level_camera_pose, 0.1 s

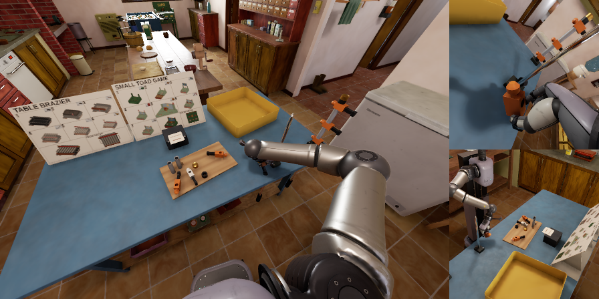R 186 582 419, -2 100 4, 91 0 41, 11, tips 13 22 104, 13 54 105, 6 38 53, -8 37 47. Base. Head -15 49. Camera 656, 0 75 66, 100 0 0
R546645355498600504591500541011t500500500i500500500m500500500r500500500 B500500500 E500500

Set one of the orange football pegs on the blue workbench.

R542649355502600496591500541000t501512497i502489497
